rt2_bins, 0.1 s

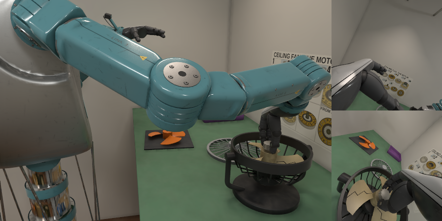R 510 -442 150, 0 -2 -100, 60 80 -1, 29, tips 15 25 124, 24 69 125, 5 69 125. L 460 97 431, 10 -96 -26, -98 -5 -19, 96, tips 15 12 123, 21 -106 124, 4 -106 125. Base. Camera -30 -788 431, 51 81 -30, 84 -54 -2

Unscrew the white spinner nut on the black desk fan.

0 128 129 128 128 128 92 171 128 128 128 128 128 128 128 128 128 128 128 128 128 128 128 0 128 128 128 128 128 128 128 128 128 128 128 128
